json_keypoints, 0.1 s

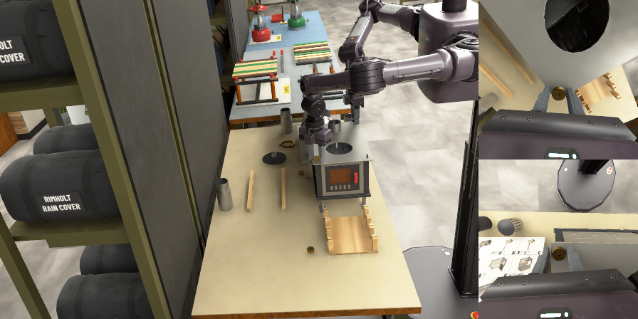R 331 -244 232, 0 0 -100, -11 99 0, 33. L 511 58 233, 0 0 -100, -79 62 0, 33. Base. Camera 567 1515 1061, 14 -87 -48, -99 -8 -14
{"right": {"points": [331.3, -243.7, 351.7, 333.7, -270.1, 231.7, 327.7, -217.0, 231.8]}, "left": {"points": [511.2, 58.1, 352.5, 490.5, 74.2, 232.5, 532.0, 41.7, 232.6]}, "base": [0.0, 0.0, 0.000]}

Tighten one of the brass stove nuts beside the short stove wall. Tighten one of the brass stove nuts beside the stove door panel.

{"right": {"points": [330.9, -243.8, 352.1, 346.5, -264.9, 232.0, 315.5, -221.3, 232.2]}, "left": {"points": [511.3, 57.6, 352.3, 485.2, 61.8, 232.4, 537.2, 53.5, 232.3]}, "base": [-0.1, -0.1, 0.000]}
